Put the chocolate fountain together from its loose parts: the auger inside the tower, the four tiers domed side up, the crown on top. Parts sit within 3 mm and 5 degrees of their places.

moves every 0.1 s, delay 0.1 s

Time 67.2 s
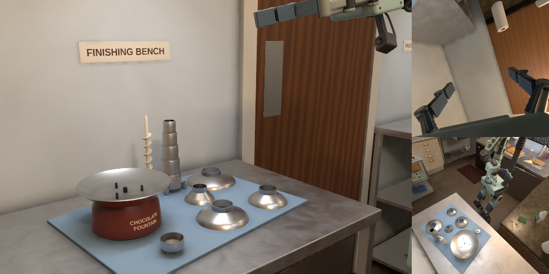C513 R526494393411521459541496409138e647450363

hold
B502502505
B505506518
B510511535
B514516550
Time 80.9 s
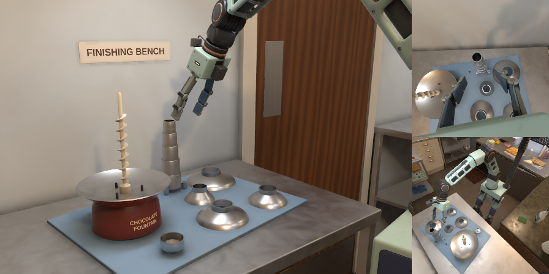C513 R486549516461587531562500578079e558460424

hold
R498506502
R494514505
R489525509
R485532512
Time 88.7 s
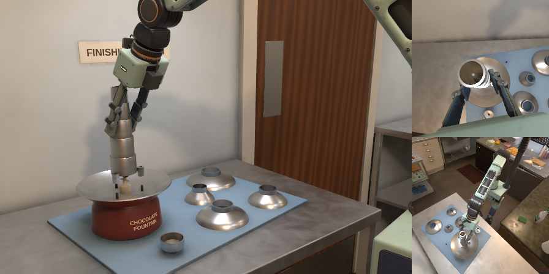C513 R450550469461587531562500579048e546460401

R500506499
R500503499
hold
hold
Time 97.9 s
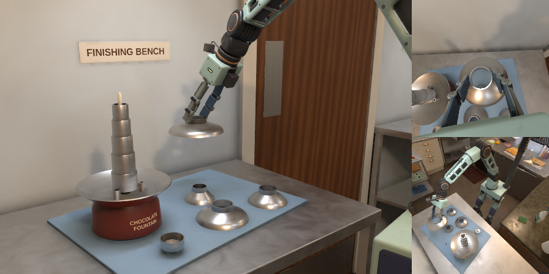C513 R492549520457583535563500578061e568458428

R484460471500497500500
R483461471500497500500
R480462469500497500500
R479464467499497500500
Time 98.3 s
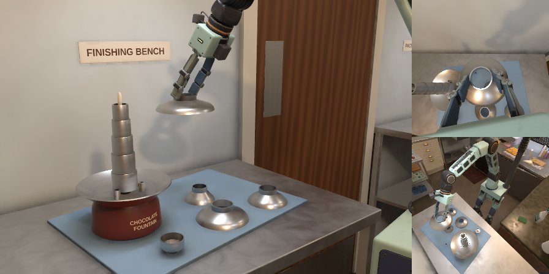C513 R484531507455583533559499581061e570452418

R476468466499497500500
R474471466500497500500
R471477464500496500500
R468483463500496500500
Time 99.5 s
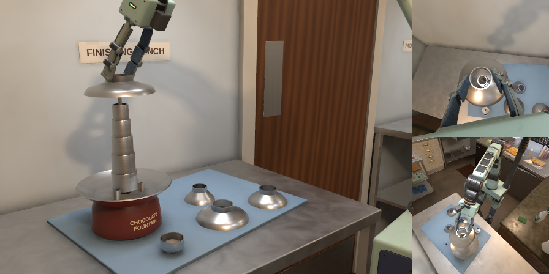C513 R451518469452583528549500587061e561453407

R500539500
R501542500
R501542500
R501542500
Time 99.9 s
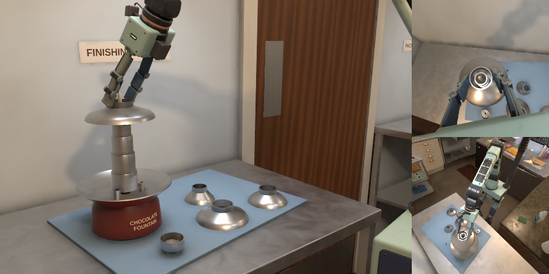C513 R450534469452583527549500587061e558454408

R501538499
R501531499
R500521500
R500514500
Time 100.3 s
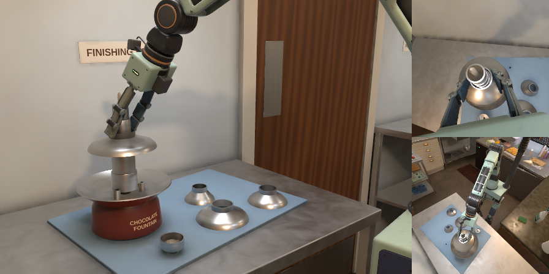C513 R450551469452583527549500587061e554457411

R500508500
R501504500
hold
hold
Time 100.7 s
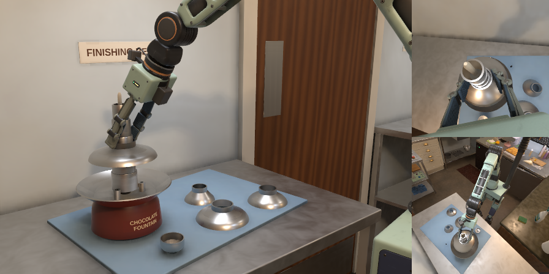C513 R450555469452583527549500587061e553458411

hold
R500504499
R500508499
R499509499500500501500
R499508500
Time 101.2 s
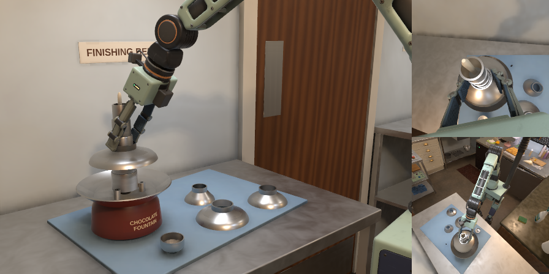C513 R450557469452583527549500587061e552458412

R500506500
R500504500
hold
hold
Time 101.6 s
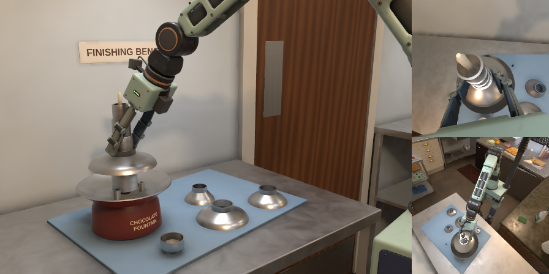C513 R450560469451583527549500587061e551459412

hold
R501505500
R501511500
R500516500
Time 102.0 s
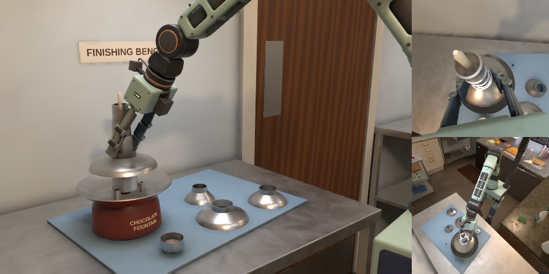C513 R450562469451583527549500587061e551459413

R500517500
R500513500500500499500
R501509500
R500505499
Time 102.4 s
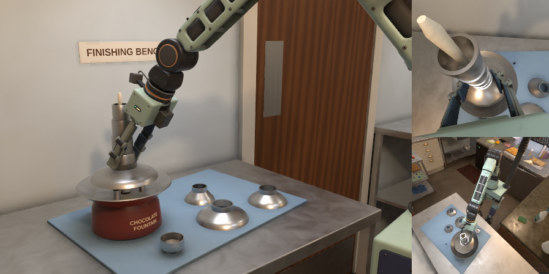C513 R450568469452583527549500587061e548462414

R500502500500499500521
R500501500
hold
hold
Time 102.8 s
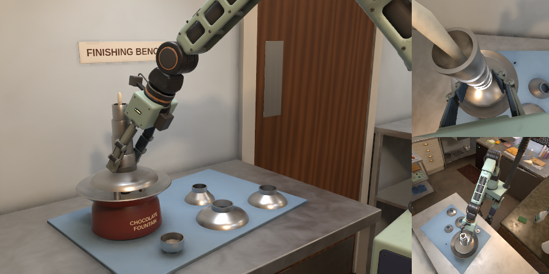C513 R450569469452583527548500587073e548462415

hold
hold
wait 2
R507498498
R515496496499500499500
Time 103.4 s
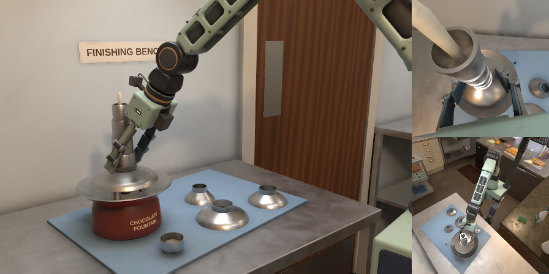C513 R451569469452583527548500587082e548462415

R527494495499498498500
R537496496499496496500
R545502500498495495500
R549508504497495494504
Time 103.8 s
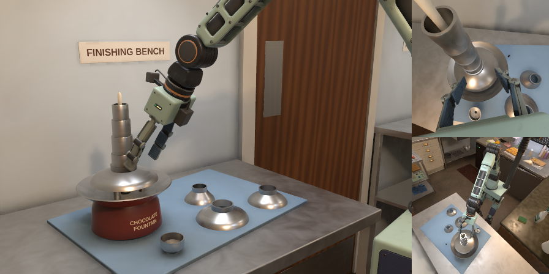C513 R464567467454585524545499589082e556457414

R549515508497494494500
R546520510497494494500
R546524512497495494500
R544526512497495494500
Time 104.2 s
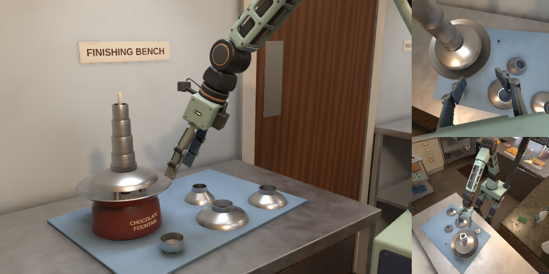C513 R485575471460590517537499593082e567454420

R542527511497494494500
R539527510498495494500
R532523509498496495500
R525519506499497496500
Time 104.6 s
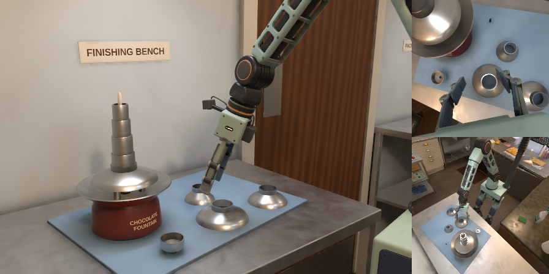C513 R503586475467594511530499595086e573456429

R517513504
R511509503500499499500
R505505502
R503503501
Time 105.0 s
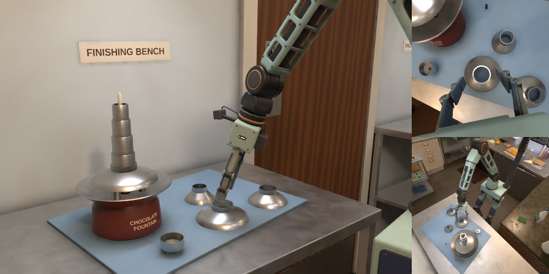C513 R510592477469594509527499596086e576459434

R501501500
hold
hold
R497507501500500500486
R495513501
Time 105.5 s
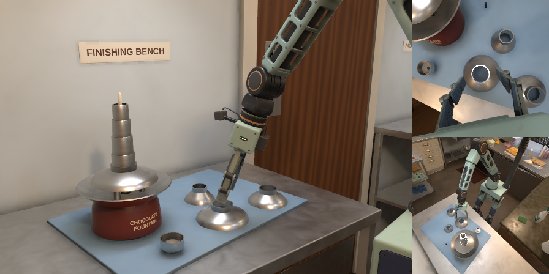C513 R510592477469595509527499596086e576459435

R495515501
R496512502
R497508501
R498504500
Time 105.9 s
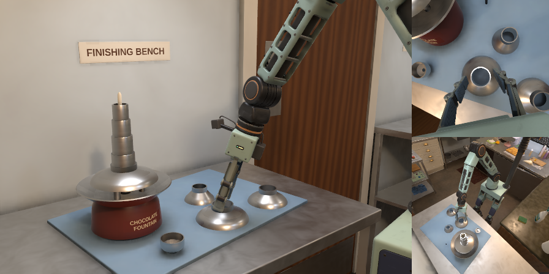C513 R508598478469595509527499596072e573462438

hold
hold
R500500500500500500460
R500500500500500500460
